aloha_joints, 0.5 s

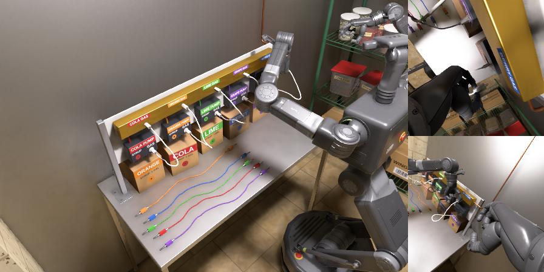R joints 125 87 -73 110 124 -73 8, 341 -310 458, 21 42 -88, 78 47 41, 18, tips 17 24 106, 17 70 108, 6 44 74, -10 40 66, -21 39 59. L joints 102 12 -68 77 91 -93 166, 522 -73 349, 24 -82 -52, -2 -54 84, 2, tips 18 -34 106, 19 -57 108, 7 -45 63, -10 -43 56, -22 -42 51. Torso joints 309. Base. Camera -330 1114 1103, 61 -46 -64, -65 -76 -6
[1.778, 0.213, -1.188, 1.341, 1.593, -1.619, 2.900, 0.02, 0.018, -0.034, 0.106, 0.019, -0.057, 0.108, 0.007, -0.045, 0.063, -0.010, -0.043, 0.056, -0.022, -0.042, 0.051, 2.179, 1.519, -1.273, 1.919, 2.167, -1.282, 0.132, 0.19, 0.017, 0.024, 0.106, 0.017, 0.070, 0.108, 0.006, 0.044, 0.074, -0.010, 0.040, 0.066, -0.021, 0.039, 0.059, 0.309, 0.000, 0.000, 0.000]

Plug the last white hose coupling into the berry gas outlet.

[1.779, 0.147, -1.178, 1.114, 1.615, -1.643, 2.674, 0.00, 0.019, -0.047, 0.099, 0.021, -0.042, 0.099, 0.007, -0.045, 0.063, -0.010, -0.043, 0.056, -0.021, -0.042, 0.051, 2.179, 1.519, -1.273, 1.919, 2.167, -1.282, 0.132, 0.19, 0.017, 0.024, 0.106, 0.017, 0.071, 0.107, 0.006, 0.044, 0.074, -0.010, 0.040, 0.065, -0.022, 0.039, 0.059, 0.309, 0.000, 0.000, 0.000]
